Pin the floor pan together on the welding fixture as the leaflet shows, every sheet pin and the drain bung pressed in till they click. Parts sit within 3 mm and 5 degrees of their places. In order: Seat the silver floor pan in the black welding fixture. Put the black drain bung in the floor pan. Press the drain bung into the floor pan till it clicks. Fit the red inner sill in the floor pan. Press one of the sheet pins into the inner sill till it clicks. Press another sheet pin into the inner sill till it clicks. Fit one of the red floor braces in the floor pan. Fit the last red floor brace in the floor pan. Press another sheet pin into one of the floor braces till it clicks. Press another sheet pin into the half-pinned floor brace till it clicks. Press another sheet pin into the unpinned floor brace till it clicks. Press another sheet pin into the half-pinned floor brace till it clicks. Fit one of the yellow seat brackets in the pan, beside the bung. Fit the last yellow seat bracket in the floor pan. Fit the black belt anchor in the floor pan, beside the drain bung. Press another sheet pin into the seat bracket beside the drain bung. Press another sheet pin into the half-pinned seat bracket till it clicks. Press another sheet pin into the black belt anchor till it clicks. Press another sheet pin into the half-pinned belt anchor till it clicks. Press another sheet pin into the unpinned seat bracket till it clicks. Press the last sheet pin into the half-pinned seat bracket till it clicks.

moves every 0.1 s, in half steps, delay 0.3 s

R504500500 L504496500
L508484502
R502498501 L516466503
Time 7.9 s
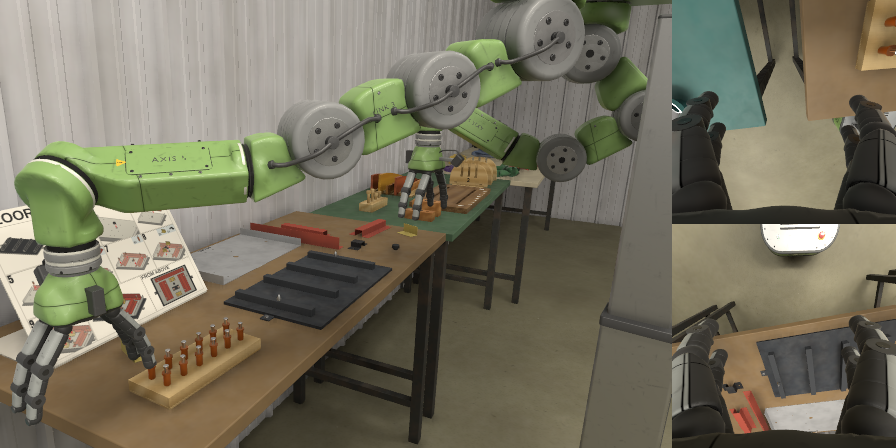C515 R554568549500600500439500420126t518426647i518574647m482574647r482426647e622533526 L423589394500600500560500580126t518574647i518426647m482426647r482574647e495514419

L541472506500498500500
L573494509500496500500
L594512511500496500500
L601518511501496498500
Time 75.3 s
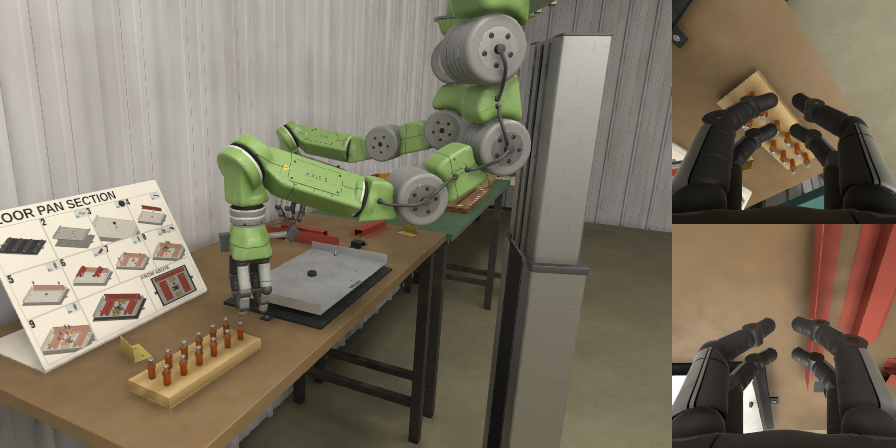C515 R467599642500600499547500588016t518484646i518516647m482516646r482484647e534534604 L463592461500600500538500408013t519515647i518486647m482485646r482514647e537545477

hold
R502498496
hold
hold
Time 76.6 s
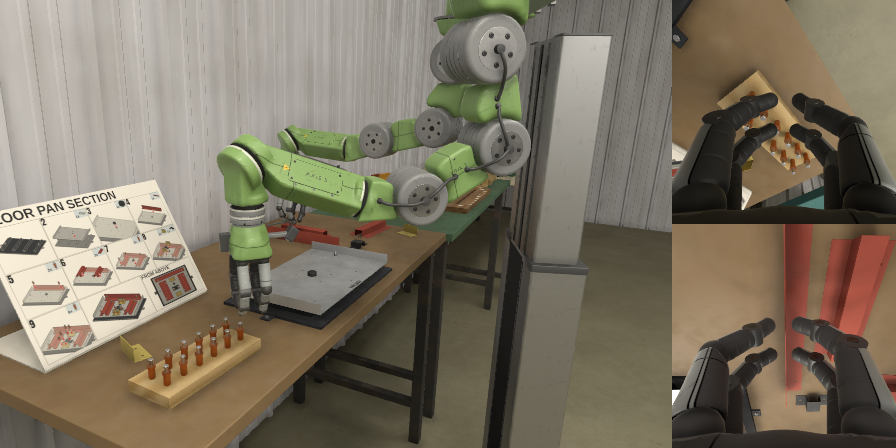C515 R466603648500600500546500589016t518484646i518516647m482516646r482484647e532534608 L463592461500600500538500408013t519515647i518486647m482485646r482514647e537545477

R502532501
R503522499
R503514499
R503508499
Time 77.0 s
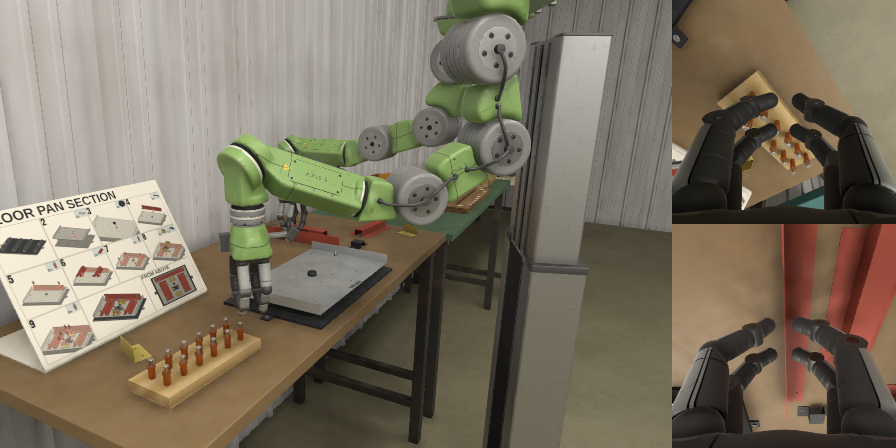C515 R467611648501600499547500588016t518484646i518516647m482516646r482484647e532536608 L463592461500600500538500408013t519515647i518486647m482485646r482514647e537545477

hold
hold
Rt500502500i500497500m500498500r500503500
Rt500505500i500495500m500496500r500505500
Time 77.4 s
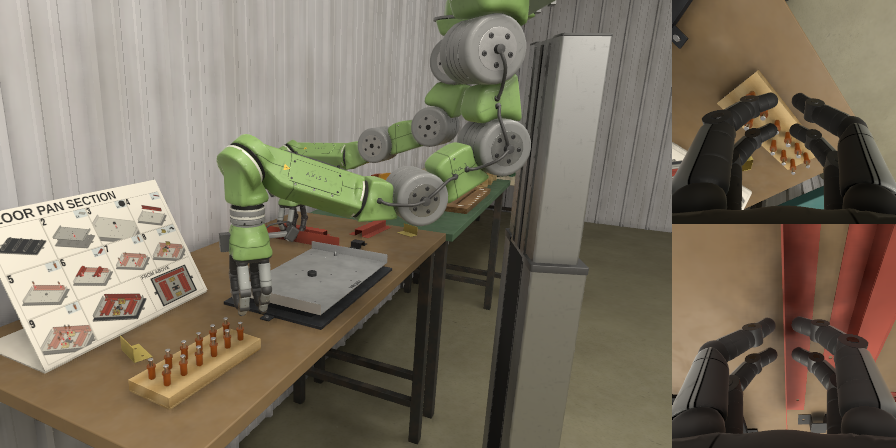C515 R467614648500600499547500588016t518484646i518516647m482516646r482484647e531537609 L463592461500600500538500408013t519515647i518486647m482485646r482514647e537545477

Rm500495500
Rt500505500i500495500m500495500r500505500
Rt500505500i500495500m500495500r500505500
Rt500505500i500495500m500495500r500505500
Rt500505500i500495500m500495500r500505500
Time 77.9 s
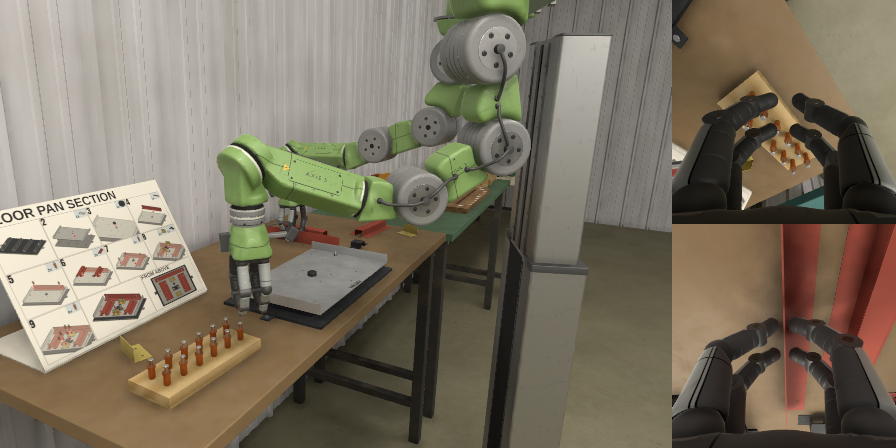C515 R467614649500600499547500588007t518489646i518512647m482512646r482489647e532537609 L463592461500600500538500408013t519515647i518486647m482485646r482514647e537545477

Rt500502500i500499500m500497500r500502500
Rt500507497i500488495m500489495r500511495
Rt500514492i500478487m500479488r500521488
Rt500519488i500471481m500472482r500528482
Ri500472483
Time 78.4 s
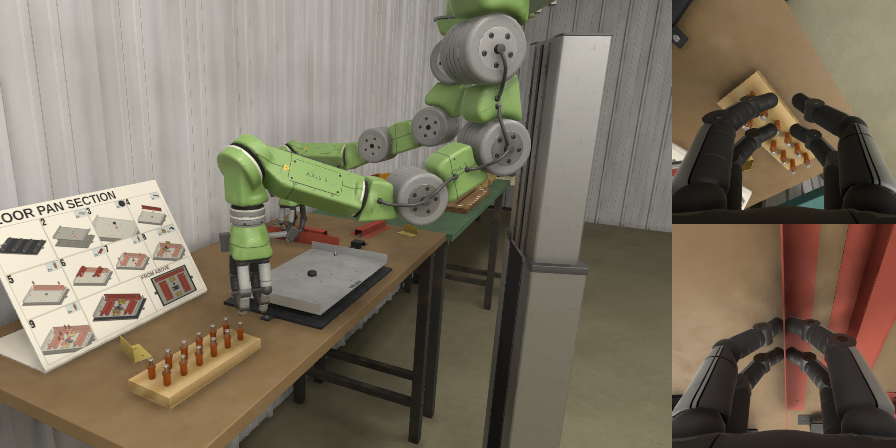C515 R467614649500600499547500588000t518493647i518508647m482508647r482493647e532537609 L463592461500600500538500408013t519515647i518486647m482485646r482514647e537545477

Ri500473484m500474484r500526484
hold
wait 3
R503494499
hold
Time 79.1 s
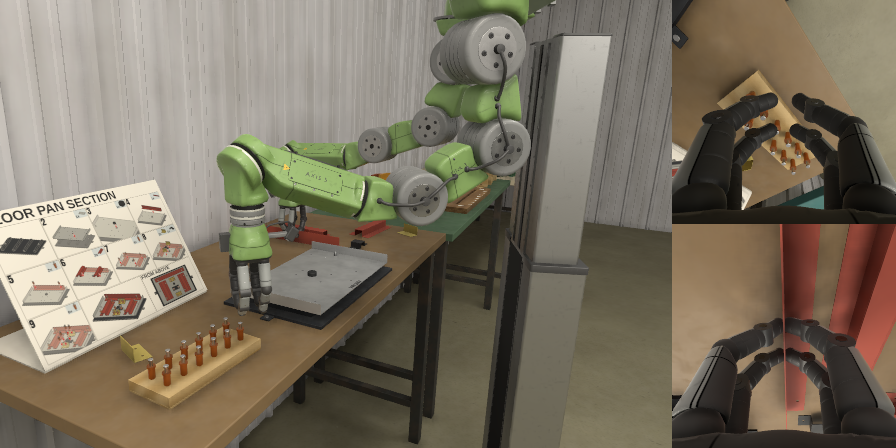C515 R467614649500600499547500588000t518495646i518506646m482506646r482495646e532537609 L463592461500600500538500408013t519515647i518486647m482485646r482514647e537545477

hold
R501476498
R501456498
R503448499
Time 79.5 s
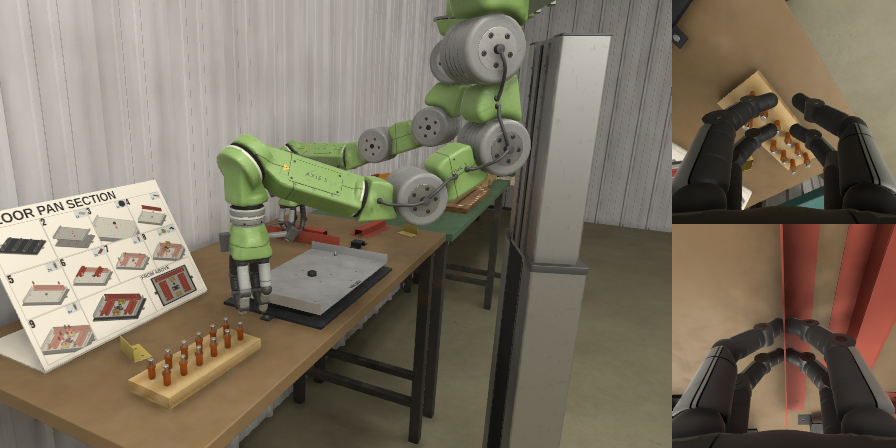C515 R467614648500600499547500588000t518495646i518506646m482506646r482495646e532537609 L463592461500600500538500408013t519515647i518486647m482485646r482514647e537545477

R503452497
R503468499
hold
hold
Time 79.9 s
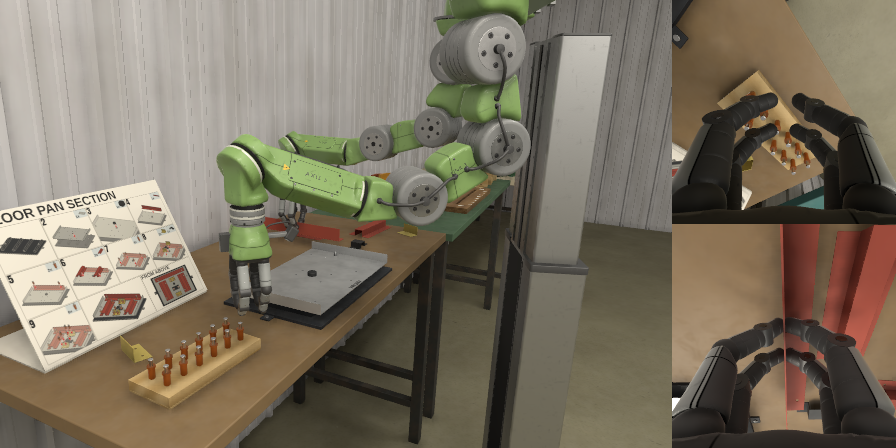C515 R467606648500600500547500588000t518495646i518506646m482506646r482495646e533536608 L463592461500600500538500408013t519515647i518486647m482485646r482514647e537545477

hold
hold
hold
hold
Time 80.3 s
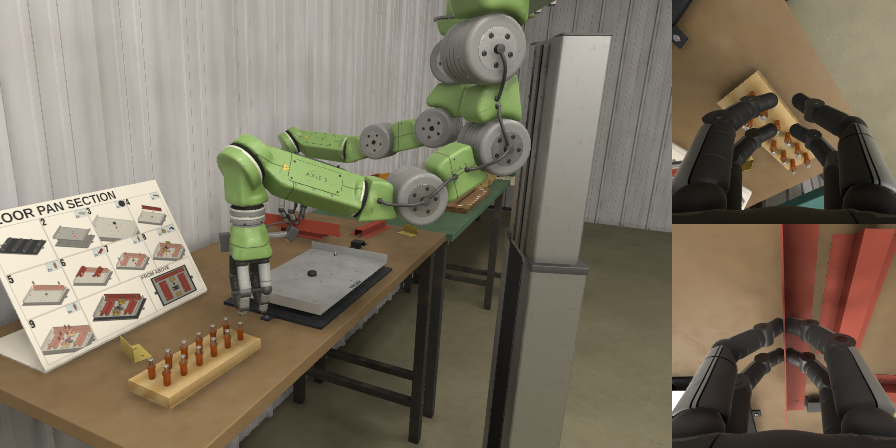C515 R467604648500600499547500588000t518495646i518506646m482506646r482495646e533535608 L463592461500600500538500408013t519515647i518486647m482485646r482514647e537545477

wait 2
R502472492502504501500
R502450481502510501500
R501454461500520500500
R499474440499530497500
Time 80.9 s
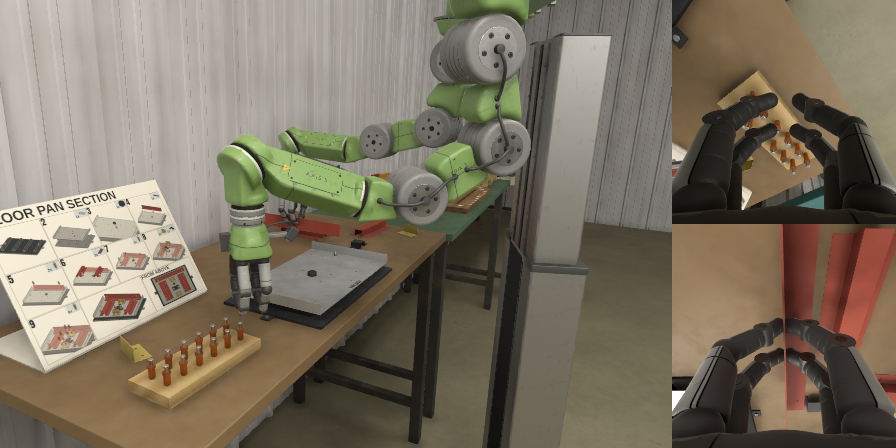C515 R467603648500600499547500588000t518495646i518506646m482506646r482495646e533535608 L463592461500600500538500408013t519515647i518486647m482485646r482514647e537545477

R498488433501536498500
R498494433500538500500
R498498433498538499500
R498498433498536499500
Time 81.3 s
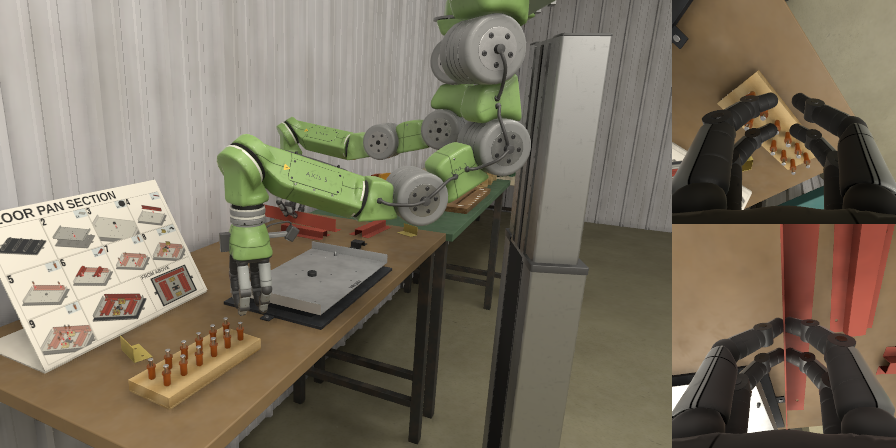C515 R467596637500600500565500576000t518495646i518506646m482506646r482495646e535535602 L463592461500600500538500408013t519515647i518486647m482485646r482514647e537545477

R498496433501536498500
R500496434501536498500
R498496433500536500500
R498498433500536500500
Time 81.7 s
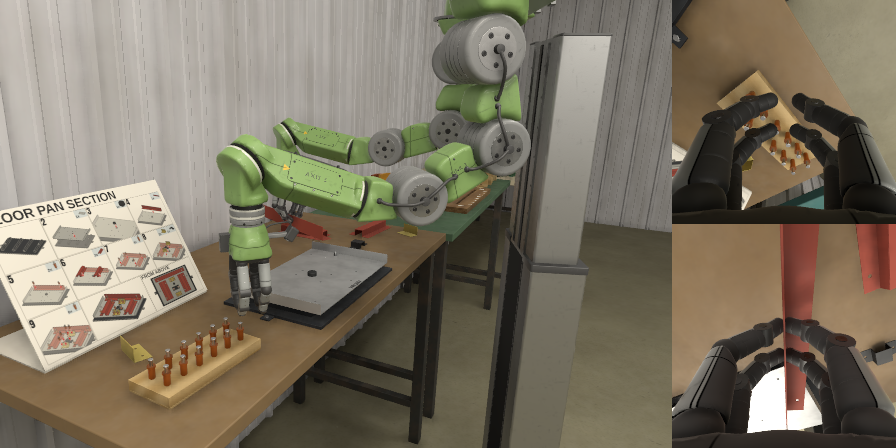C515 R466596625501600500581500558000t518495646i518506646m482506646r482495646e537538597 L463592461500600500538500408013t519515647i518486647m482485646r482514647e537545477

R500498434498538499500
R499498436498536499500e501504478
R497496435500536500500e500502480
R497498435500536500500e498502479
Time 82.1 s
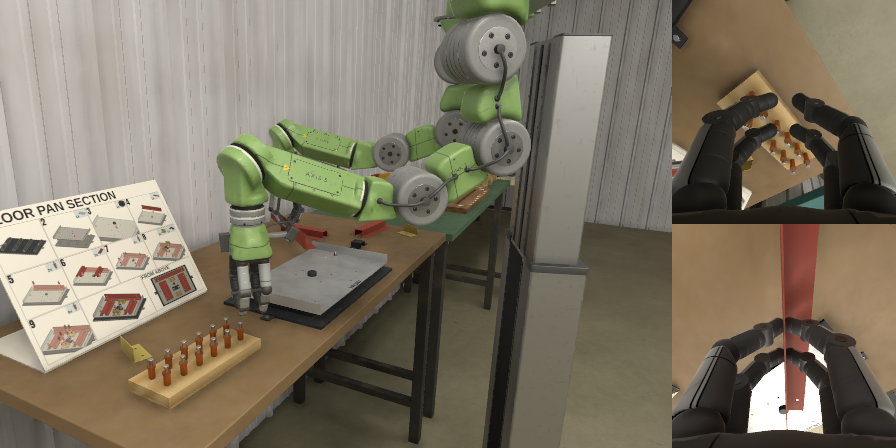C515 R465596610501600500594499534000t518495646i518506646m482506646r482495646e539540591 L463592461500600500538500408013t519515647i518486647m482485646r482514647e537545477

R500498434498538499500
R499496436498538499500
R499496436500536500500
R499496436500536500500
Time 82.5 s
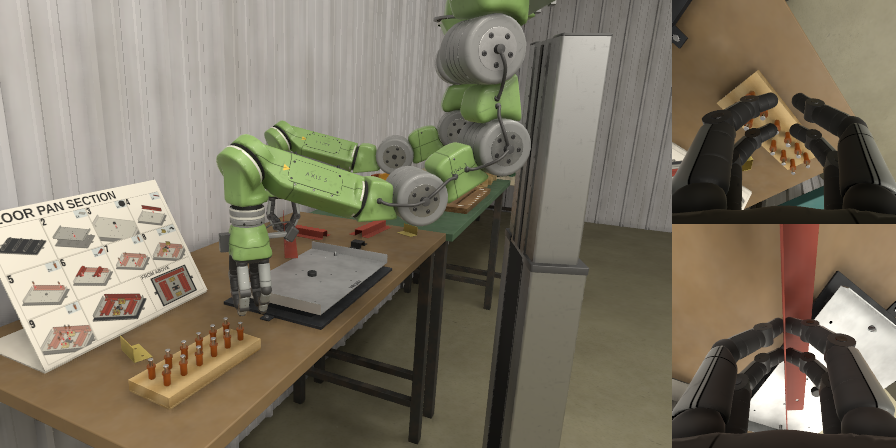C515 R465596596502600500600498507000t518495646i518506646m482506646r482495646e540541586 L463592461500600500538500408013t519515647i518486647m482485646r482514647e537545477

R498498433498536499500
R499498436498536499500
R497502439500536500500
R499508445500532500500
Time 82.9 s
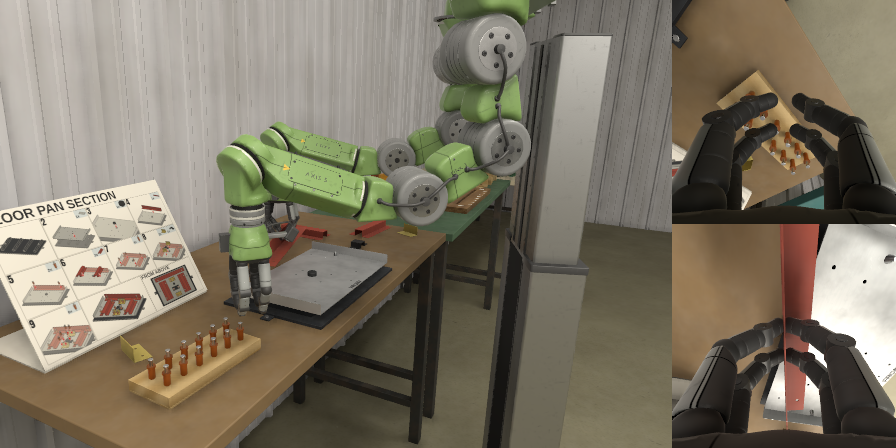C515 R464596579502600499597498475000t518495645i518506646m482506646r482495646e539543581 L463592461500600500538500408013t519515647i518486647m482485646r482514647e537545477

R501520465500520500500
R502530486
R503536497497502501500
R502530501
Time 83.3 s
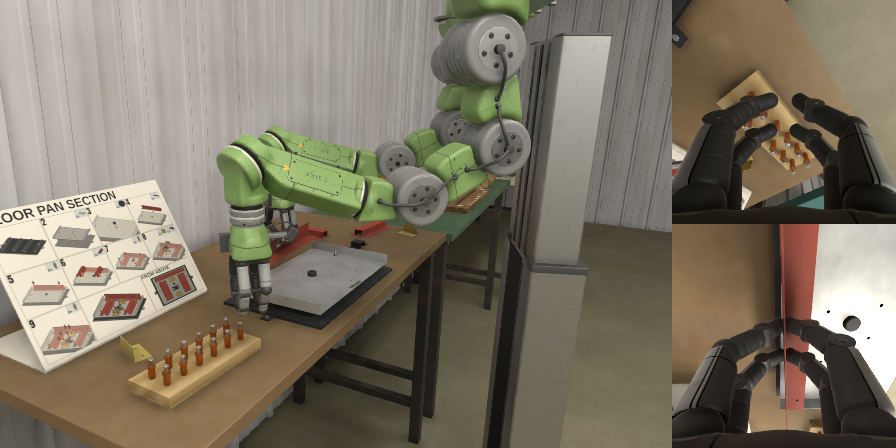C515 R463598568502600499589498455000t518495645i518506646m482506646r482495646e538545577 L463592461500600500538500408013t519515647i518486647m482485646r482514647e537545477

R502516501
R504504502
hold
hold
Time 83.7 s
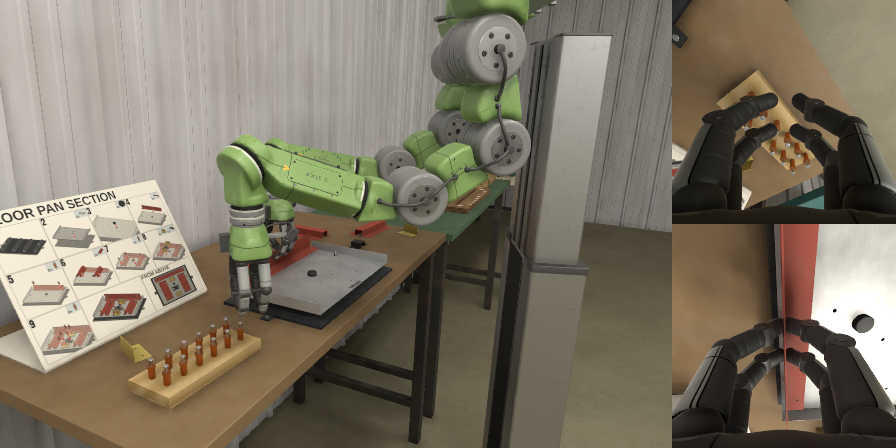C515 R463605567502600498589497454000t518495645i518506646m482506646r482495646e539547577 L463592461500600500538500408013t519515647i518486647m482485646r482514647e537545477

hold
R502496501
hold
R501496503
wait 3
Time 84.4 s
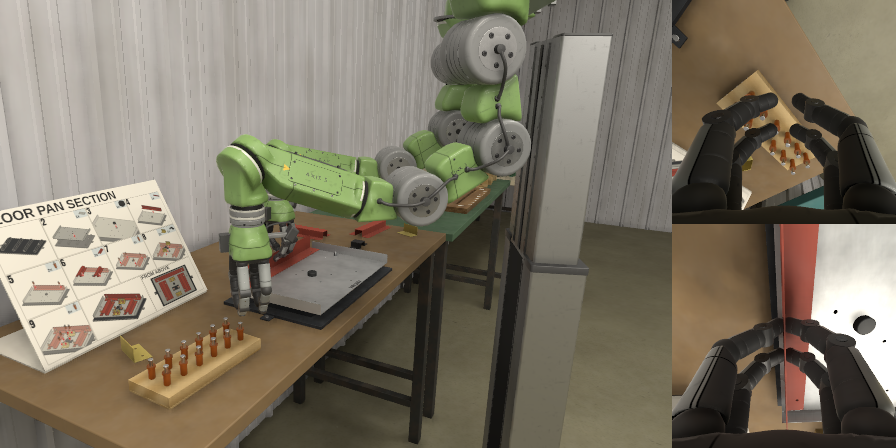C515 R463605568502600498589498454000t518495645i518506646m482506646r482495646e539547577 L463592461500600500538500408013t519515647i518486647m482485646r482514647e537545477

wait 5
R501500503499500497500
R501504503500502496500
R501504503
R502504501
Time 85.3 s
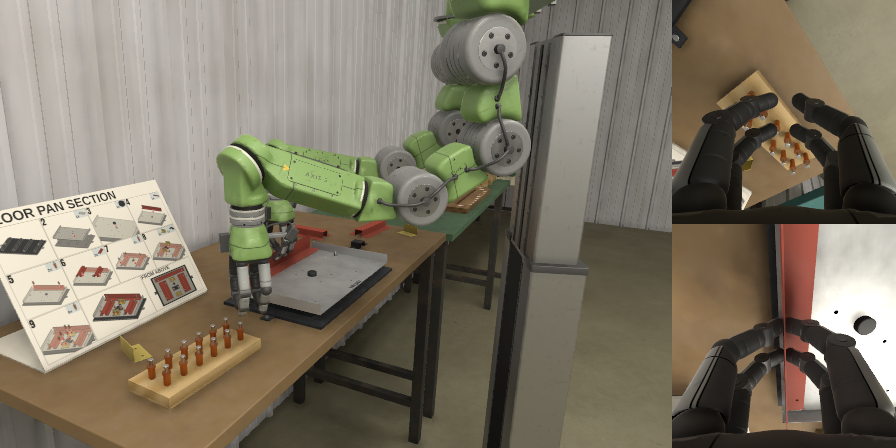C515 R463605568502600498589497454000t518495645i518506646m482506646r482495646e539547577 L463592461500600500538500408013t519515647i518486647m482485646r482514647e537545477

R504502502
R504502502
hold
hold
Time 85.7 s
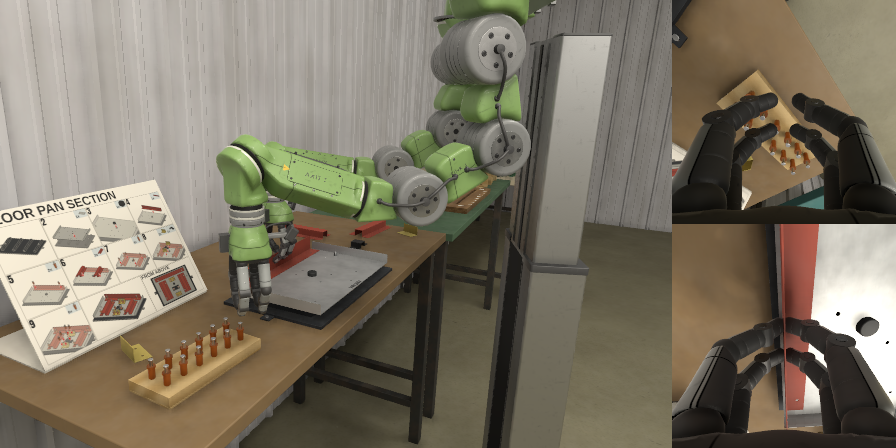C515 R463607568504600498588496453000t518495645i518506646m482506646r482495646e538547577 L463592461500600500538500408013t519515647i518486647m482485646r482514647e537545477

hold
Rt500509496i500486493m500486493r500514493
R503498499t500501500i500499500m500499500r500501500
Rt500499500i500501500m500501500r500499500
Rt500499500i500501500m500501500r500499500
Rt500498499i500501499m500501499r500498499
Rt500498499i500502499m500502499r500498499
Rt500495500i500505500m500505500r500494500
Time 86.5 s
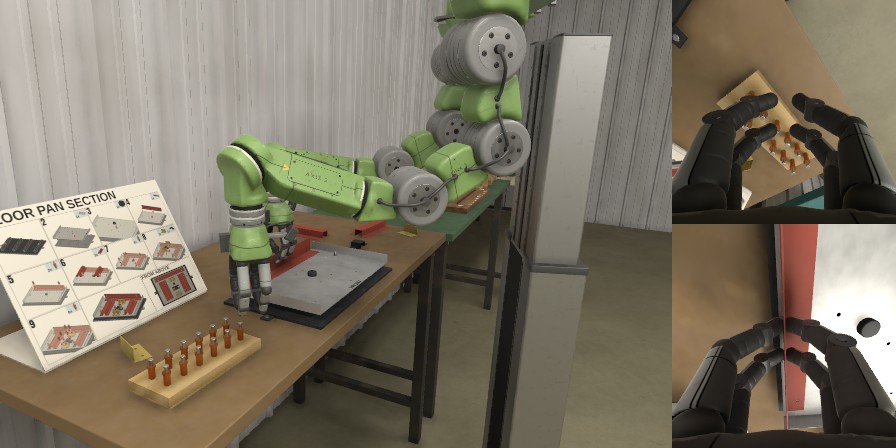C515 R463607568504600498588496453000t518493646i518508647m482508646r482493646e538547577 L463592461500600500538500408013t519515647i518486647m482485646r482514647e537545477

hold
Rt500496501
Ri500502500
R501492503
R501478503
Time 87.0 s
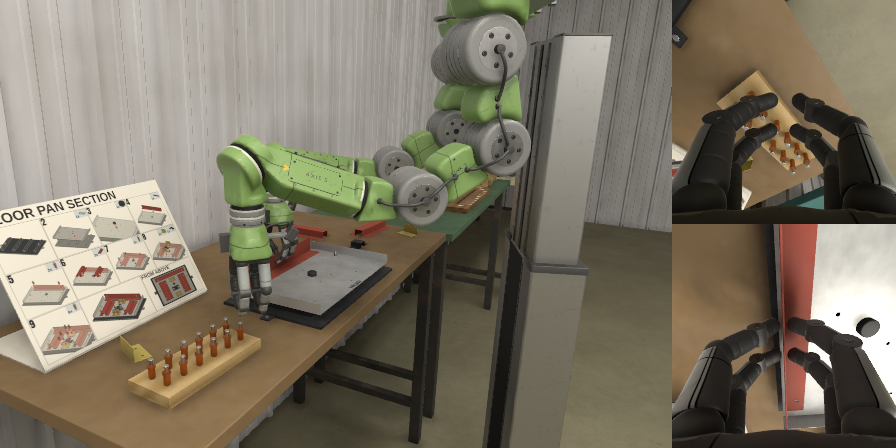C515 R463607568504600498588496453008t518488646i518512646m482512646r482488646e538547577 L463592461500600500538500408013t519515647i518486647m482485646r482514647e537545477

R502466501
R502464501
R502472501
R502486501
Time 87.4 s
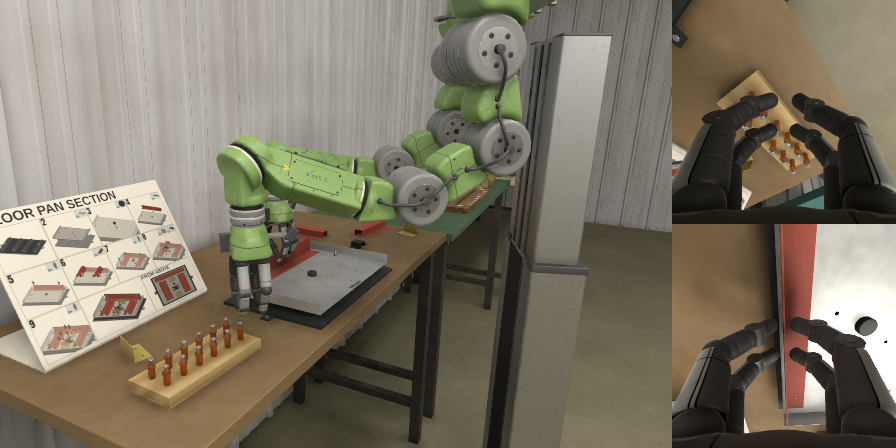C515 R463605568504600498588496453011t518486647i518514646m482513646r482486646e538547577 L463592461500600500538500408013t519515647i518486647m482485646r482514647e537545477

hold
hold
hold
hold
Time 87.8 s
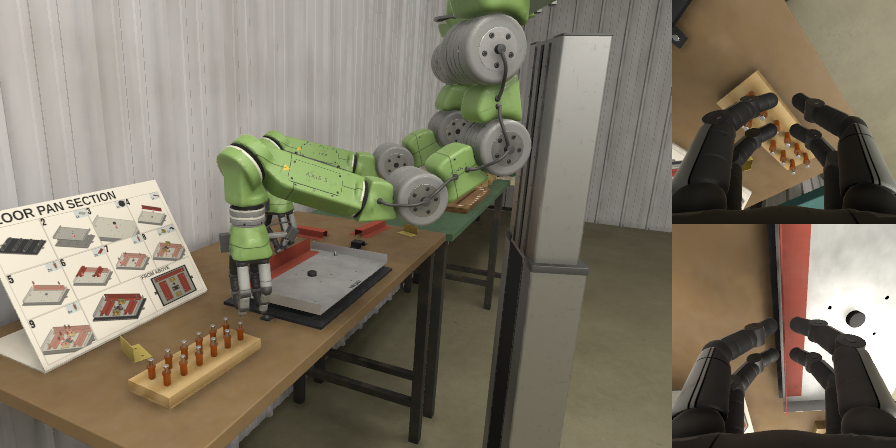C515 R463600568504600498588496453012t518486647i518514646m482513646r482486646e537545577 L463592461500600500538500408013t519515647i518486647m482485646r482514647e537545477

R505482503502500505500t500498500i500502500m500503500r500498500
R507468503503502508500
R506474501502502505500
R503490499501500503500
R502498501
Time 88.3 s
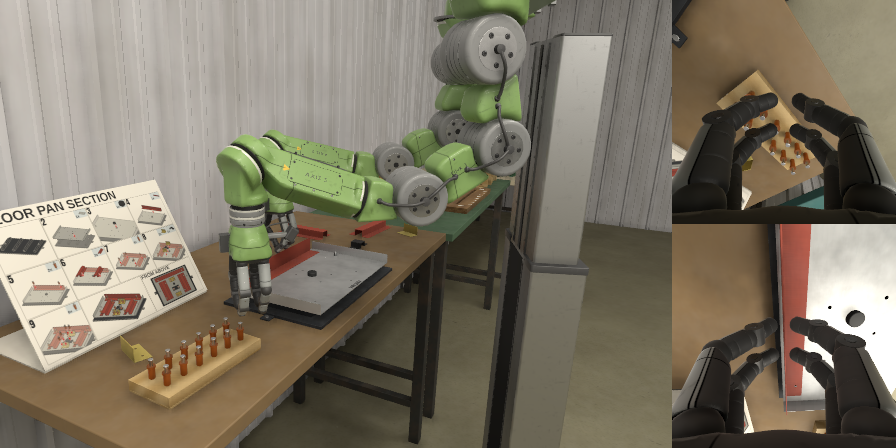C515 R463599568502600499588497453012t518486647i518514646m482514646r482486646e538545577 L463592461500600500538500408013t519515647i518486647m482485646r482514647e537545477

hold
R502504501
R500526500501498498500
R498546499
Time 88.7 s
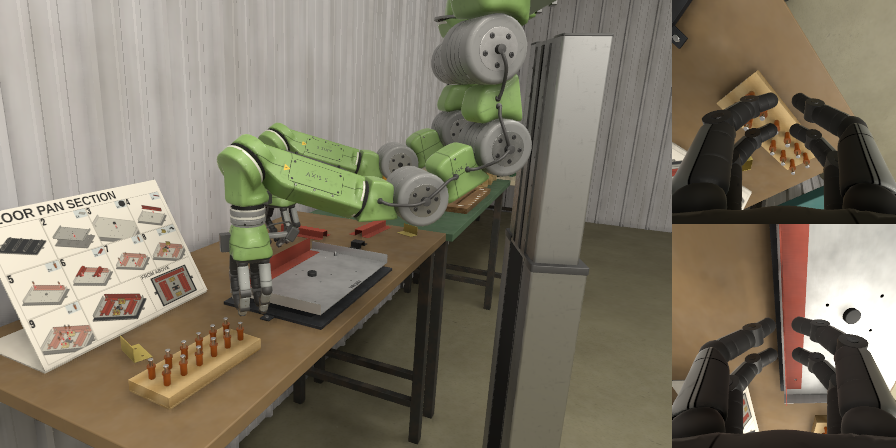C515 R464595568499600500588500453015t518484647i518516646m482516646r482484646e540545577 L463592461500600500538500408013t519515647i518486647m482485646r482514647e537545477

R500546500
R502534501
R502522501
R502514501
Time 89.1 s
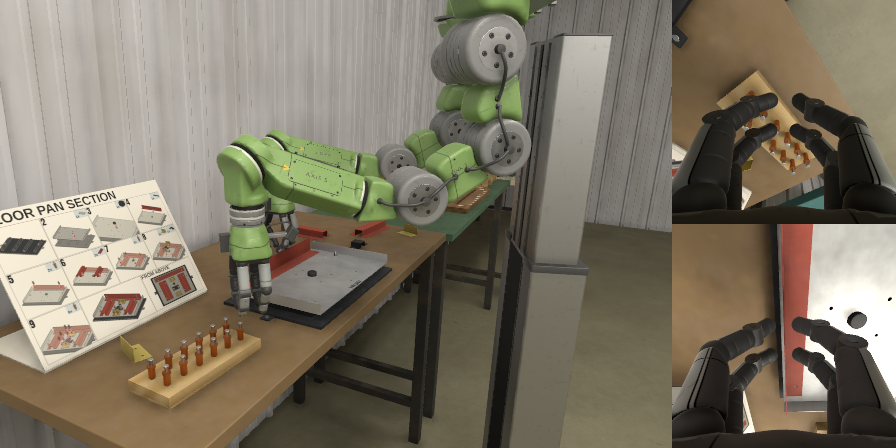C515 R463602568501600500588499453015t518484647i518516646m482516646r482484646e539547577 L463592461500600500538500408013t519515647i518486647m482485646r482514647e537545477

R504508502
hold
hold
Rt500503500i500498500m500498500r500502500
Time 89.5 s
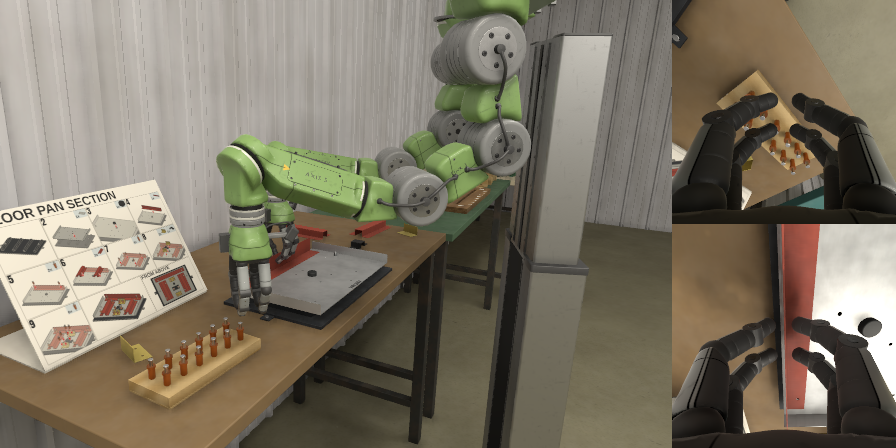C515 R463607568501600500588499453015t518484647i518516646m482516646r482484646e539548577 L463592461500600500538500408013t519515647i518486647m482485646r482514647e537545477

Rt500505500i500495500m500496500r500504500
hold
Rt500505500i500495500m500496500r500504500
Rt500505500i500495500m500496500r500504500
Rt500505500i500495500m500496500r500504500
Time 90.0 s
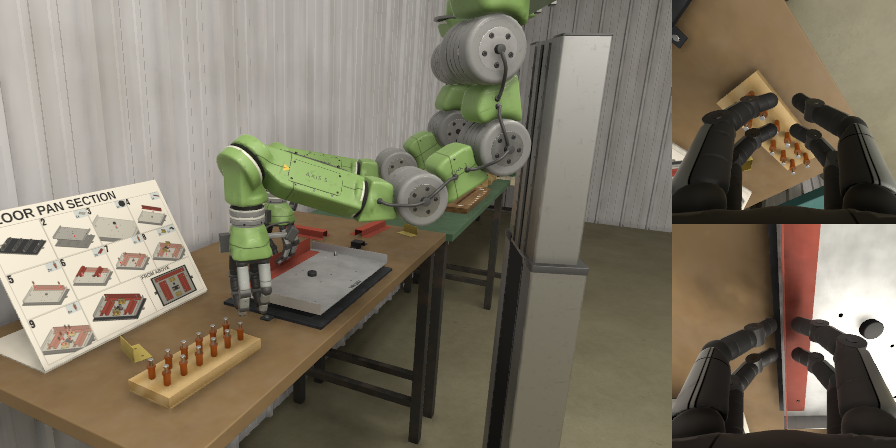C515 R463607568500600500588500453011t518487647i518514646m482515646r482486646e540548577 L463592461500600500538500408013t519515647i518486647m482485646r482514647e537545477

Rt500505500i500495500m500496500r500504500
Rt500501500i500500499m500496500r500505500
Ri500500499m500495500
Rt500505498i500493497m500495498r500505498
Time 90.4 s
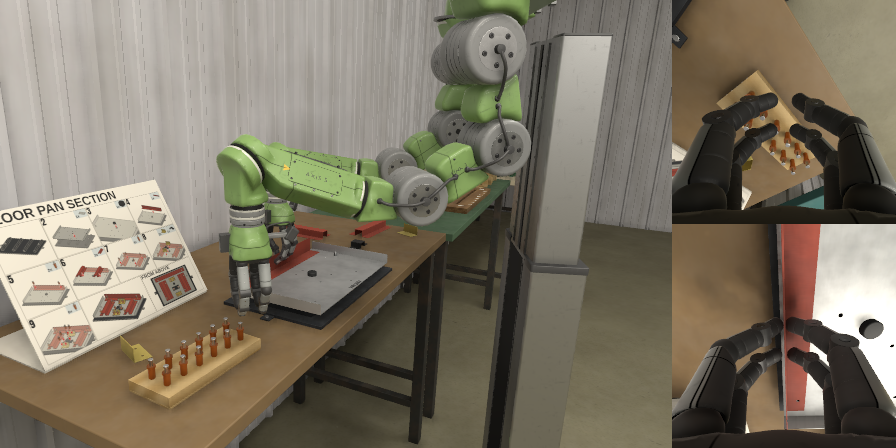C515 R463607568500600500588500453000t518493647i518509647m482510646r482490646e540548577 L463592461500600500538500408013t519515647i518486647m482485646r482514647e537545477

Rt500513494i500481492m500485492r500514492
Rt500520489i500472485m500475485r500524485
Rt500521488i500471483m500473483r500526484
Rm500474484
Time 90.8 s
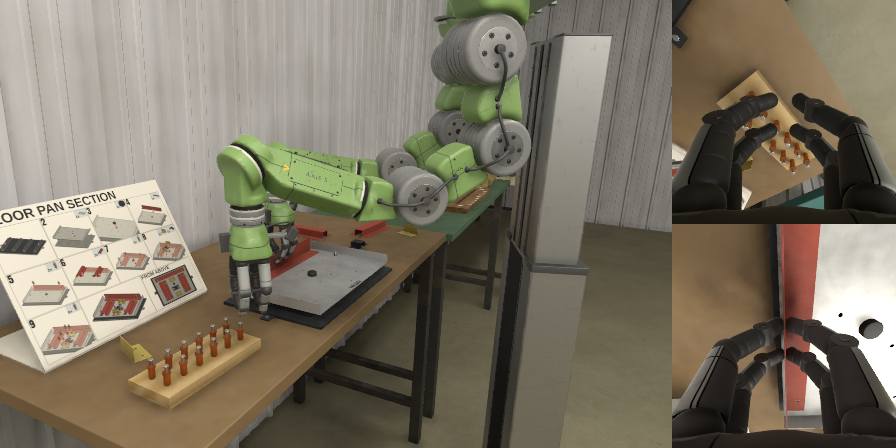C515 R463607568500600500588500453000t518495647i518507646m482507646r482495646e540548577 L463592461500600500538500408013t519515647i518486647m482485646r482514647e537545477

Rr500525485
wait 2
R502478501
R502458501
R502450501
R502452501
R503468499
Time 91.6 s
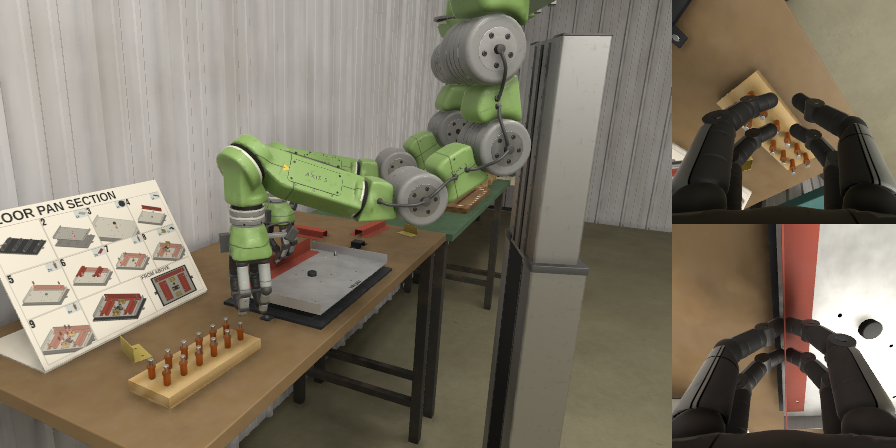C515 R463605568500600500588500453000t518495646i518507646m482507646r482495645e540547577 L463592461500600500538500408013t519515647i518486647m482485646r482514647e537545477

hold
hold
hold
hold
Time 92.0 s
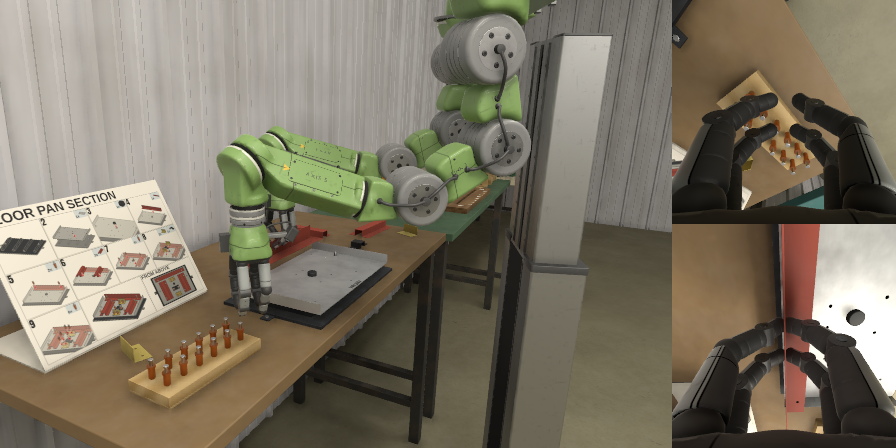C515 R463597568500600500588500453000t518495646i518507646m482507646r482495645e539545577 L463592461500600500538500408013t519515647i518486647m482485646r482514647e537545477

hold
hold
R504498502
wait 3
R504514500
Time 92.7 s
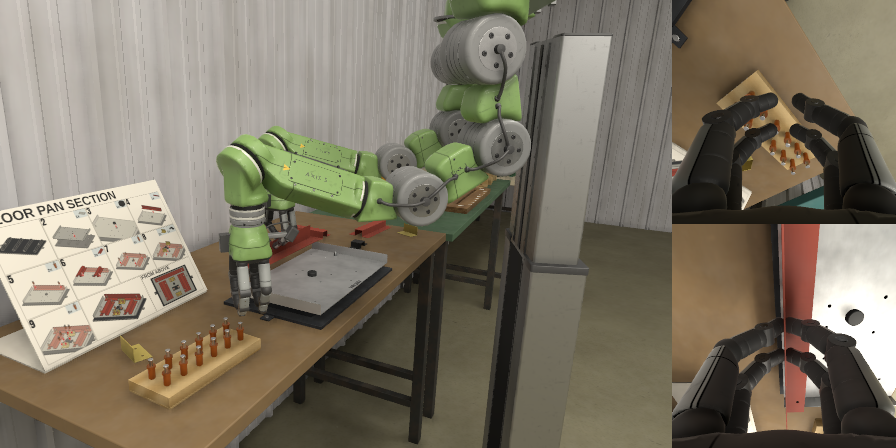C515 R463597568500600500588500453000t518495646i518507646m482507646r482495645e539545577 L463592461500600500538500408013t519515647i518486647m482485646r482514647e537545477

R504530500
R506536501
R504530500
R504518500
hold
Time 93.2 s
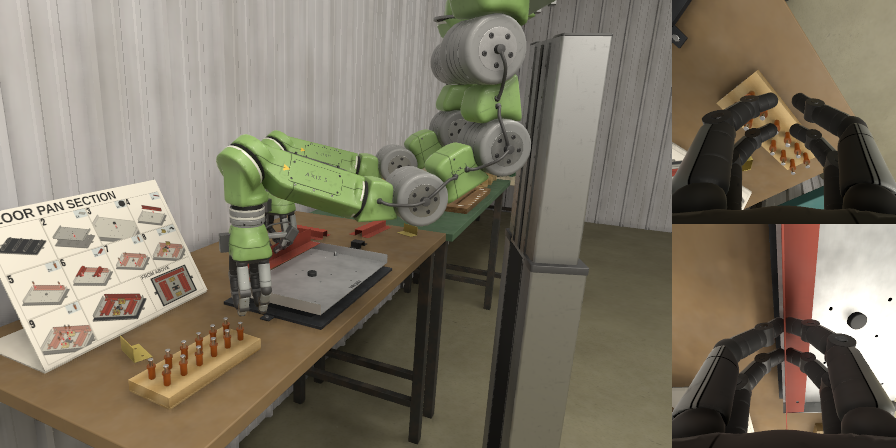C515 R463601568501600500588500453000t518495646i518507646m482507646r482495645e540547577 L463592461500600500538500408013t519515647i518486647m482485646r482514647e537545477

R504498502
hold
R502498501
R499498502499502497500
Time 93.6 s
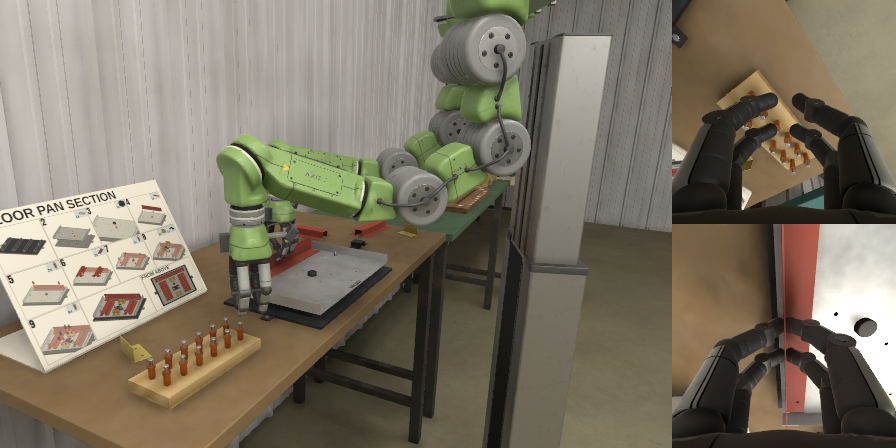C515 R464606568500600500588500453000t518495646i518507646m482507646r482495645e540548577 L463592461500600500538500408013t519515647i518486647m482485646r482514647e537545477

R498500504501502494500
R498502504
R501504503
R502502501
R502502501
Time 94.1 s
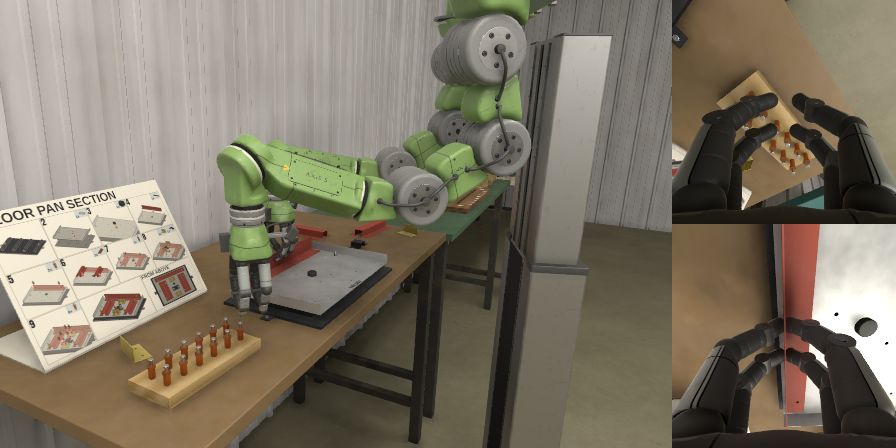C515 R463606568503600501588498452000t518495646i518507646m482507646r482495645e538548577 L463592461500600500538500408013t519515647i518486647m482485646r482514647e537545477

hold
hold
hold
R504498500500498500500
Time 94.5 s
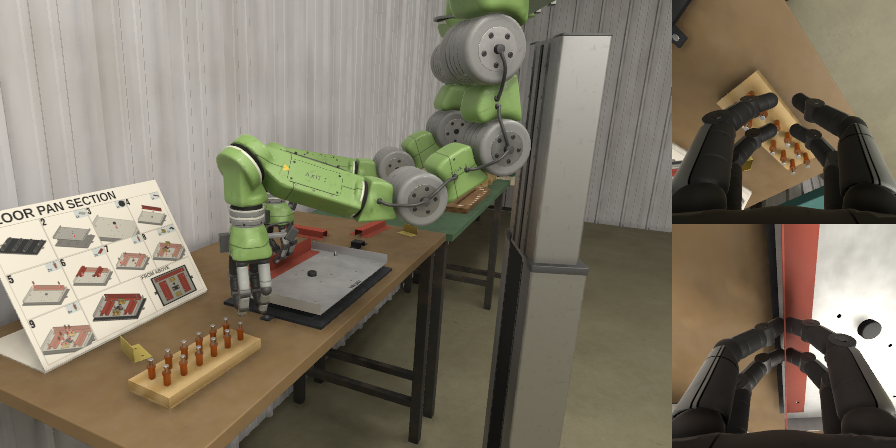C515 R463607569503600501588498453000t518495646i518507646m482507646r482495645e538548577 L463592461500600500538500408013t519515647i518486647m482485646r482514647e537545477

hold
R503498499
hold
hold
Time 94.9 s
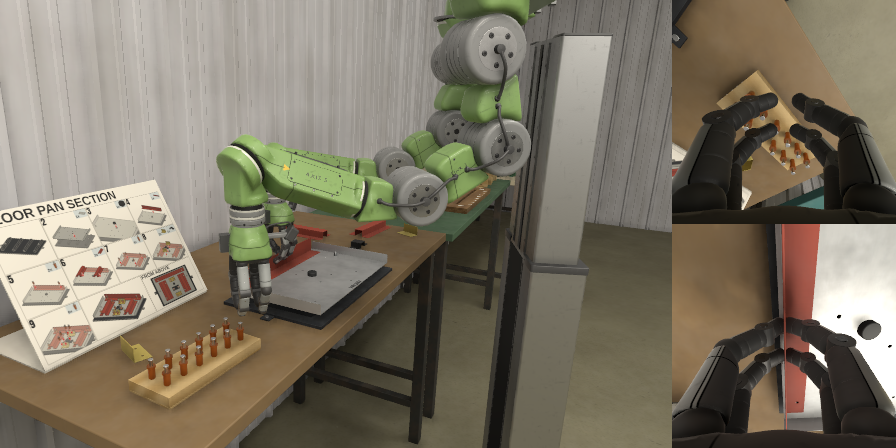C515 R463607568503600501588498453000t518495646i518507646m482506646r482495645e538548577 L463592461500600500538500408013t519515647i518486647m482485646r482514647e537545477

hold
R503500499t500511494i500485493m500486493r500513493
Rt500499500i500499500m500499500r500501500
Ri500501500m500501500r500499500
Rt500499500i500501500m500501500r500499500
Rt500499499i500502499m500502499r500499499
Rt500498500i500502500m500503500r500498500
Rt500493500i500506500m500507500r500493500
Rm500505501
Ri500503500m500503501r500496501
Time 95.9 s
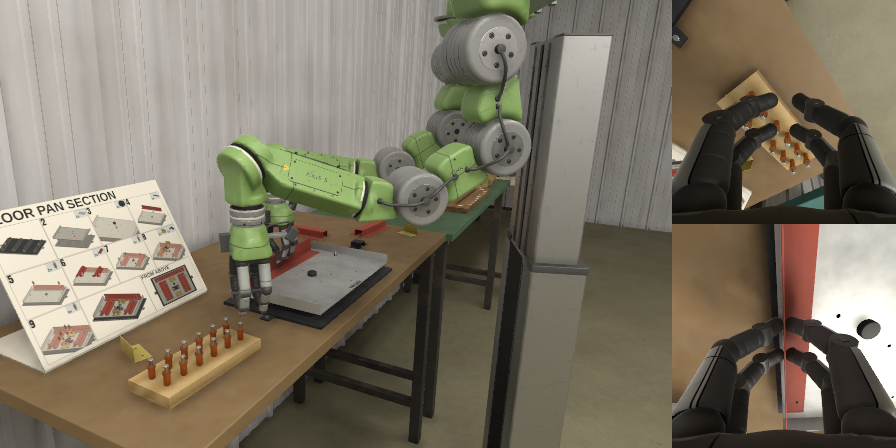C515 R463607568503600501588498453000t518493647i518509646m482509646r482492646e538548577 L463592461500600500538500408013t519515647i518486647m482485646r482514647e537545477

hold
R501490503
R501476503
R502468501
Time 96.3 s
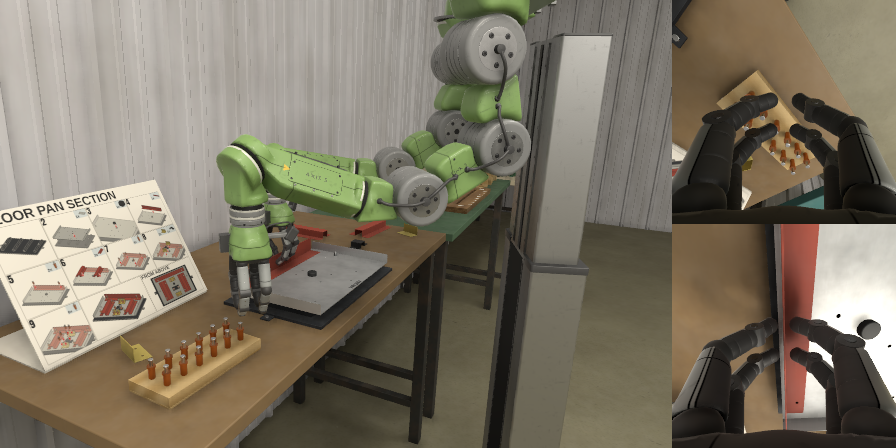C515 R463608568503600501588498453012t518486647i518514646m482514647r482486646e538548577 L463592461500600500538500408013t519515647i518486647m482485646r482514647e537545477

R502464501
R502472501
R502486501
hold
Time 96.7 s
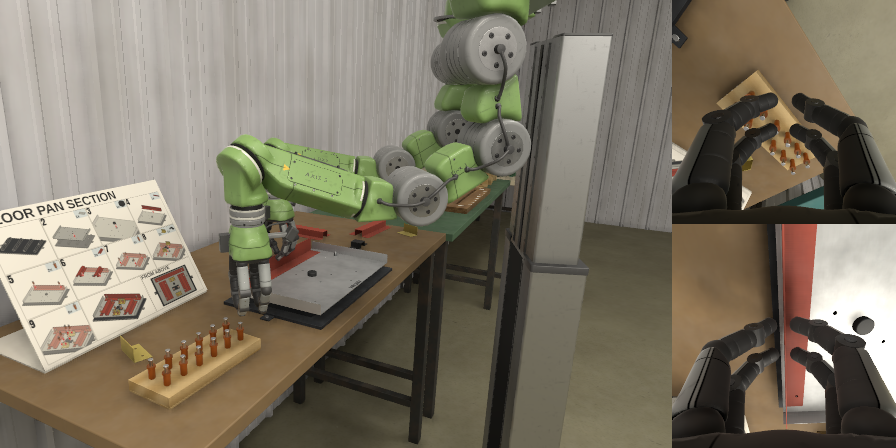C515 R463604568503600501588498453012t518486647i518514646m482514647r482486647e538547577 L463592461500600500538500408013t519515647i518486647m482485646r482514647e537545477

hold
hold
R501478507 L497480507500504504500
R500460520500504500500 L487466518497510512500i500499500m500499500r500501500
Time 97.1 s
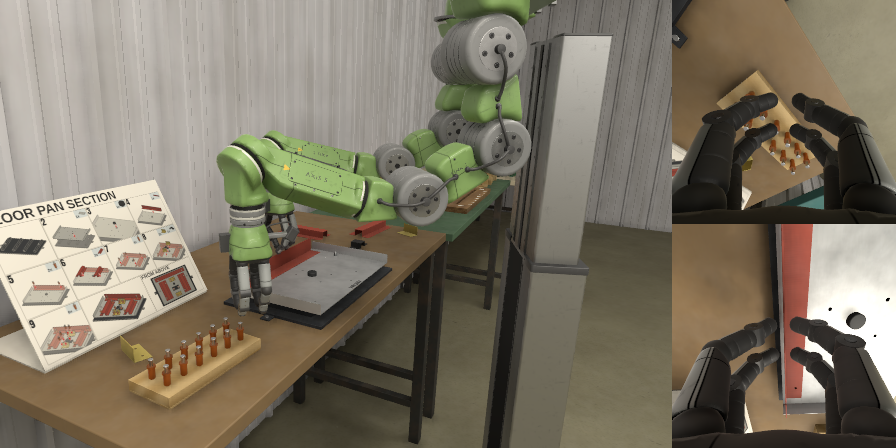C515 R463600568503600501588498453012t518486647i518514646m482514647r482486647e538546577 L463592461500600500538500408013t519515647i518486647m482485646r482514647e537545477

R497462549499512502500 L469488539495524526500
R494478579499520502500 L452520557494534537500
R492486593499522502500 L443536566493540543500i500499500
R491490595500522504500 L442538563492540545500
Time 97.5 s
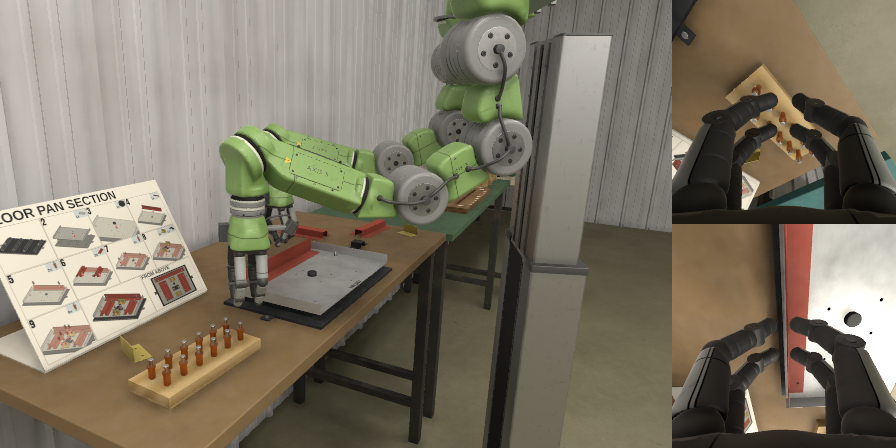C515 R462594573502600500587498450012t518486647i518514646m482514647r482486647e537544578 L459589464491600499530502405013t519515647i518485647m482485646r482515647e538546479

R492494580501520503500 L457540546494530537500
R495494557501516503500 L474538528495520524500
R500496529 L490524513
R503496508502502501500
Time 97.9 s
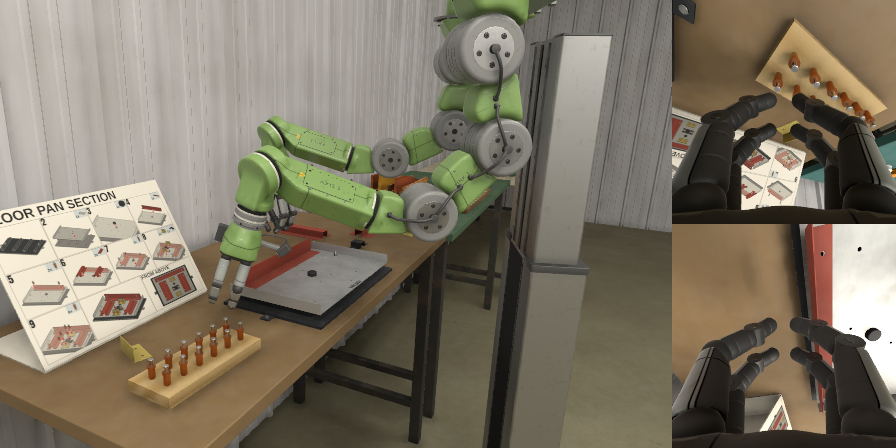C515 R460592591500600499578499438012t518486647i518514646m482514647r482486647e536543584 L447596476465594500505501400014t519515647i518485647m482484646r482515647e543554482

L503500499501500503500
hold
hold
L503512495
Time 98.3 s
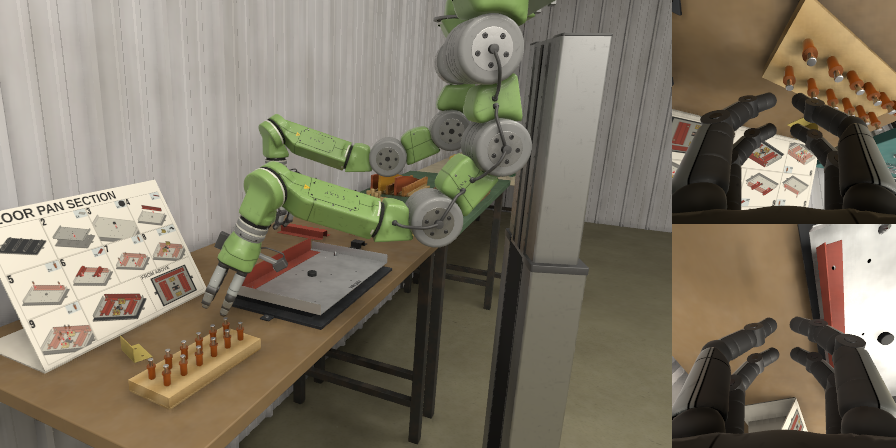C515 R460592596500600500575500434012t518486647i518514646m482514647r482486647e536543586 L444600479458591501499500400014t519515647i518484647m482484646r482515647e547557483

L504524491
L503524493
L503518497t500499500i500502500m500502500r500499500
L502510501
